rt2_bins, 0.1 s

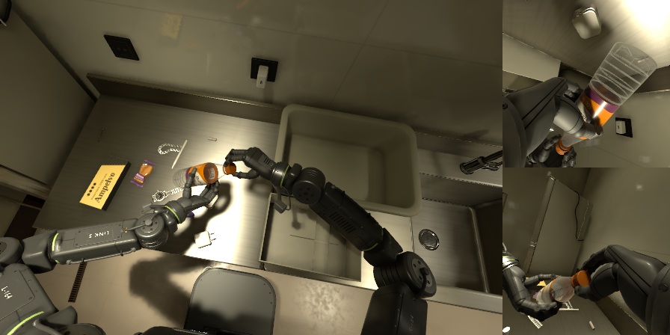R 480 63 1084, -5 75 -66, 51 58 63, 23, tips 12 20 104, 19 55 105, 6 55 105, -8 36 47, -18 36 43. L 472 146 1007, 97 -14 20, -7 63 78, 51, tips 14 -7 105, 18 -70 105, 3 -70 105, -10 -70 102, -24 -67 92. Base. Camera 250 -1 1666, 38 2 -92, 16 -99 5

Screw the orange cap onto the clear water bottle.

0 128 128 129 127 139 118 230 128 128 128 128 128 128 128 128 128 128 128 128 128 128 128 128 128 128 128 124 132 141 128 128 128 128 128 128 128 128 128 128 128 128 128 128 128 128 128 128
